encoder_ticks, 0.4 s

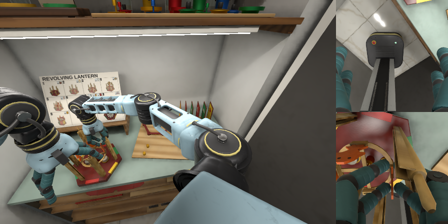R joints 81 28 -88 50 -91 87 -34, 599 -238 940, -8 4 -100, -56 -83 1, 4, tips 18 -11 131, 19 10 131, -19 11 131, -19 -10 131. L joints 99 2 -82 84 -82 99 -6, 404 -80 1114, 0 0 -100, 0 -100 0, 112, tips 19 66 131, 19 -66 131, -19 -66 131, -19 66 131. Torso joints 749. Base. Head -60 39. Camera 98 -75 1460, 39 -67 -63, -86 -50 0
2970,2361,1052,2619,1011,3033,1664,4,18,-11,131,19,10,131,-19,11,131,-19,-10,131,3177,2068,1112,3008,1120,3172,1979,112,19,66,131,19,-66,131,-19,-66,131,-19,66,131,749,0,0,2048,1368,2494

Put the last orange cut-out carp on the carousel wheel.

2983,2369,1056,2631,1014,3048,1669,10,18,-13,131,19,13,131,-19,13,131,-19,-13,131,3177,2068,1112,3008,1120,3172,1979,112,19,66,131,19,-66,131,-19,-66,131,-19,66,131,749,0,0,2048,1369,2495
